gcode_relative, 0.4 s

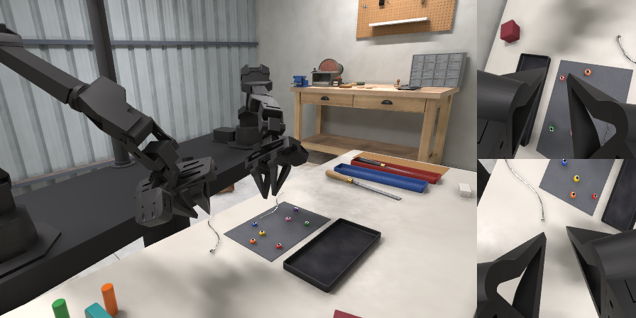R 413 -236 116, 12 47 -88, 85 41 34, 26. L 484 -90 117, 35 -61 -71, -85 12 -52, 26. Camera 777 -601 389, -56 77 -31, 81 58 -4

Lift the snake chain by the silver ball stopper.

T1 G91 G1 X-8.1 Y13.0 Z-11.7 A0.6 B17.4 C-26.4 S26.0
T2 G91 G1 X11.4 Y-9.6 Z-13.6 A-9.3 B24.8 C24.3 S26.0
